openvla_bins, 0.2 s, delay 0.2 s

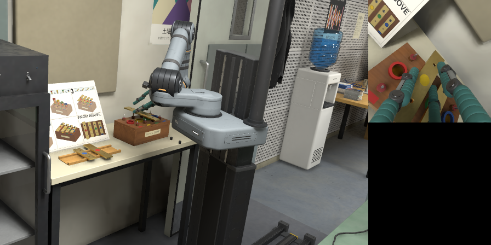R -228 -73 1921, -71 36 61, -39 -92 9, 41. Base. Camera 690, 12 -95 -30

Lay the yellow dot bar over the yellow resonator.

128 129 129 128 128 128 75 128 128 128
